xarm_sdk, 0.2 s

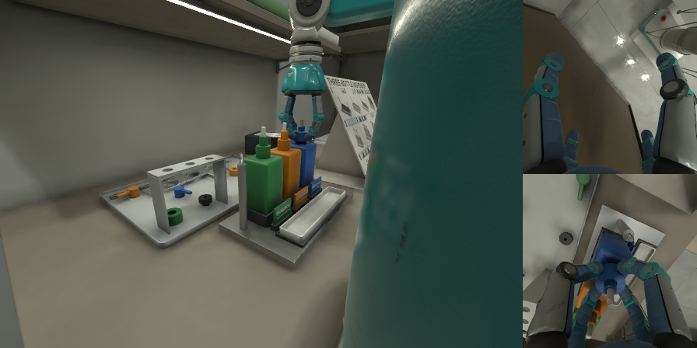R 276 -504 147, -1 1 -100, -87 49 1, 28, tips 0 -20 123, 21 0 123, 0 22 123, -21 0 123. L 358 397 278, 0 0 -100, 0 -100 0, 126, tips 0 73 123, 73 0 123, 0 -73 123, -73 0 123. Base. Head -60 20. Camera 123 -80 221, 47 -81 -35, -86 -51 0
right.set_servo_cartesian([276.3, -503.7, 146.9, 179.2, 0.2, -119.5])
right.set_gripper_position(191)
right.move_thumb(0.0, -19.8, 123.2)
right.move_index(20.8, 0.0, 123.3)
right.move_middle(0.0, 21.9, 123.0)
right.move_ring(-21.0, 0.0, 122.8)
left.set_servo_cartesian([358.3, 396.9, 277.6, 180.0, 0.2, -0.1])
left.set_gripper_position(850)
left.move_thumb(0.0, 72.7, 123.1)
left.move_index(72.8, 0.0, 123.1)
left.move_middle(0.0, -72.8, 123.1)
left.move_ring(-72.8, 0.0, 123.1)
base.move(0.0, 0.0, 0.0)
head.move(-59.5, 20.5)

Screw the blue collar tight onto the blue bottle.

right.set_servo_cartesian([276.9, -503.8, 147.3, 179.2, 0.2, -147.3])
right.set_gripper_position(92)
right.move_thumb(0.0, -10.3, 119.3)
right.move_index(6.4, 0.0, 117.4)
right.move_middle(0.0, 8.0, 116.8)
right.move_ring(-9.2, 0.0, 117.3)
left.set_servo_cartesian([358.2, 396.8, 277.8, 180.0, 0.2, -0.1])
